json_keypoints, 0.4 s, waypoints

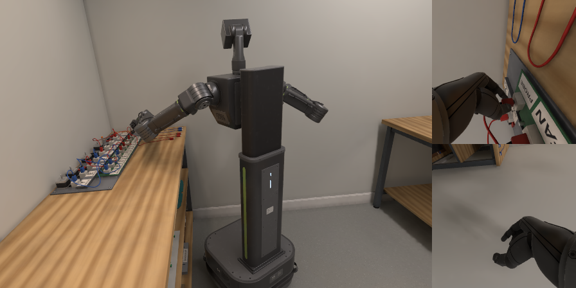R 343 -498 137, 52 -52 -68, 78 61 12, 17, tips 13 19 104, 13 60 105, 5 36 62, -8 34 55, -18 33 50. L 668 377 50, 36 64 -68, -91 40 -11, 1, tips 11 -31 103, 13 -50 105, 6 -38 52, -9 -36 47, -18 -35 43. Base. Camera -917 776 526, 78 -51 -36, -56 -83 -6
{"right": {"points": [280.7, -435.1, 218.9, 328.3, -509.0, 135.1, 356.9, -486.6, 139.7], "thumb": [12.7, 19.1, 104.1], "index": [13.1, 60.1, 105.4], "middle": [5.2, 36.4, 61.8], "ring": [-8.2, 34.1, 55.4], "little": [-17.9, 32.6, 49.9]}, "left": {"points": [624.6, 300.2, 131.3, 658.7, 380.8, 48.6, 677.7, 372.4, 50.8], "thumb": [10.9, -30.7, 103.4], "index": [13.2, -50.4, 104.7], "middle": [5.6, -38.0, 52.4], "ring": [-9.0, -35.9, 47.3], "little": [-18.4, -35.2, 43.0]}, "base": [0.0, 0.0, 0.000]}

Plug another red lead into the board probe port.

{"right": {"points": [282.0, -434.1, 219.1, 329.6, -508.1, 135.4, 357.9, -485.9, 139.8], "thumb": [12.7, 19.5, 104.1], "index": [13.1, 59.9, 105.4], "middle": [5.1, 36.5, 62.0], "ring": [-8.2, 34.2, 55.4], "little": [-17.4, 32.5, 49.3]}, "left": {"points": [625.7, 302.9, 123.1, 659.0, 383.4, 39.9, 677.2, 375.3, 41.8], "thumb": [26.4, -59.5, 87.5], "index": [19.7, -19.9, 86.7], "middle": [5.5, -38.0, 52.3], "ring": [-8.6, -36.0, 47.4], "little": [-18.0, -35.3, 43.1]}}
